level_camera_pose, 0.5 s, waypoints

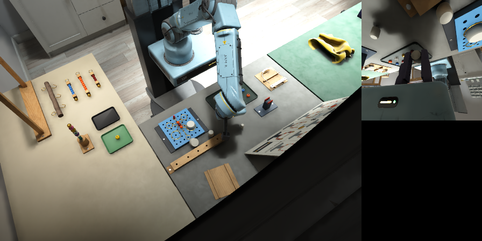R 96 827 514, -7 95 29, -98 0 -20, 20. Camera 900, -6 85 52, 100 7 0
R524707378493595529402500480020

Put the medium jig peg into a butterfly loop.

R512706382494598480403500526000
